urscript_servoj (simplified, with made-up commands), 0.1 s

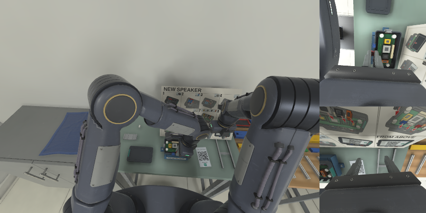R joints -29 34 -48 109 7 42 -23, 425 -275 72, 0 0 -100, 10 -99 0, 69. L joints -46 48 7 101 -28 61 162, 319 -68 87, 0 20 -98, 100 -1 0, 9. Torso joints 531. Base. Camera 52 4 694, 68 5 -73, 7 -100 0
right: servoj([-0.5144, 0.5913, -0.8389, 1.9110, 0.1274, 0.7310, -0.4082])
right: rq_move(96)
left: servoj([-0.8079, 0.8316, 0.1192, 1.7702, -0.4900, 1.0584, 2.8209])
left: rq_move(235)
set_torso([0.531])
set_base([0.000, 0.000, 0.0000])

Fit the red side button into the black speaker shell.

right: servoj([-0.5145, 0.5925, -0.8389, 1.9101, 0.1283, 0.7304, -0.4069])
left: servoj([-0.8671, 0.8865, 0.0796, 1.6898, -0.4363, 1.0694, 2.8174])
left: rq_move(255)
set_base([0.000, 0.000, 0.0001])
